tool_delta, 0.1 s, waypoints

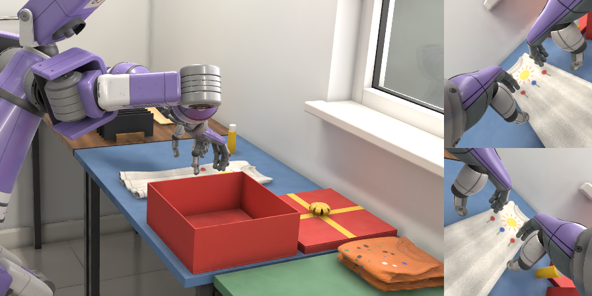R -4 687 1883, 0 100 -1, 73 0 68, 60, tips 15 9 124, 21 84 125, 4 84 125, -12 85 122. L -59 684 1995, 0 100 0, -98 -1 -19, 60, tips 15 -9 124, 21 -84 125, 4 -84 125, -13 -85 122. Base. Camera 753, 2 32 95, 100 -6 0

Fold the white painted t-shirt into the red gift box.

R500500502500500499501t500500500i500500500m500499500r500500500 L500500503500500500501t500500500i500500500m500500500r500500500 B500500500
